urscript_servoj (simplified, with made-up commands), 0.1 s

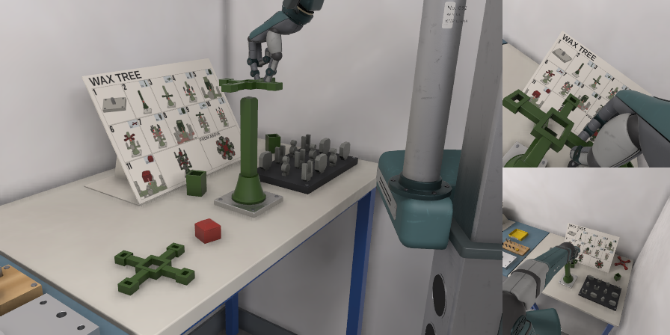R joints -64 -3 121 25 12, 246 431 1068, -11 7 -99, 58 81 -1, 2, tips 15 35 124, 16 58 125, 7 44 63. Torso joints 580. Base. Camera -727 365 1220, 94 8 -34, 9 -100 1
servoj([-1.1162, -0.0536, 2.1057, 0.4380, 0.2117])
rq_move(251)
set_thumb([0.015, 0.035, 0.124])
set_index([0.016, 0.058, 0.125])
set_middle([0.007, 0.044, 0.063])
set_torso([0.580])
set_base([0.000, 0.000, 0.0000])

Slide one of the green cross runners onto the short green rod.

servoj([-1.1191, -0.0553, 2.1437, 0.3695, 0.1968])
rq_move(255)
set_thumb([0.016, 0.048, 0.119])
set_index([0.018, 0.046, 0.120])
set_middle([0.006, 0.044, 0.063])
set_base([0.000, 0.000, 0.0001])
